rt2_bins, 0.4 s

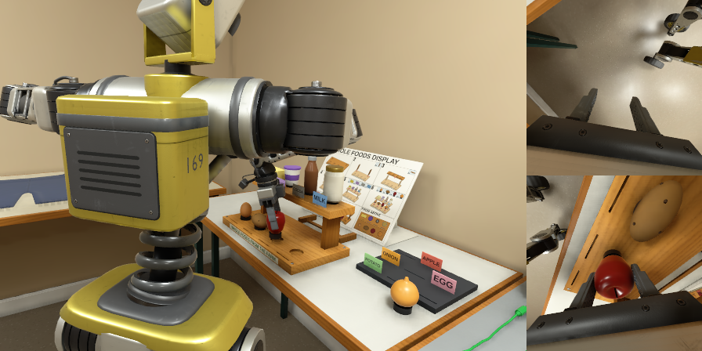R 481 -62 84, 2 -26 -97, 100 8 0, 58. L 360 311 143, 0 0 -100, -98 -19 0, 59. Base. Camera -445 -295 462, 93 28 -24, 30 -95 3

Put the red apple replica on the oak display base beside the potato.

0 128 124 121 128 129 128 130 128 128 128 128 128 128 119 128 128 128
